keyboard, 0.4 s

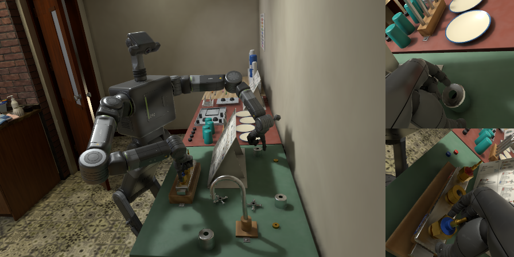R -118 634 1050, 1 100 0, 10 0 99, 28, tips 15 17 125, 15 77 125, 6 42 69, -10 41 63, -21 39 56. L 305 684 1367, 18 98 9, 45 0 -89, 40, tips 15 -9 124, 15 -85 125, 6 -44 74, -10 -40 66, -21 -39 60. Base. Camera 747, -4 36 93, 99 11 0

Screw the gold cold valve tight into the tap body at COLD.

R> r1 w1 q45 middle 0 1 5 little 0 0 1 L> d1 w1
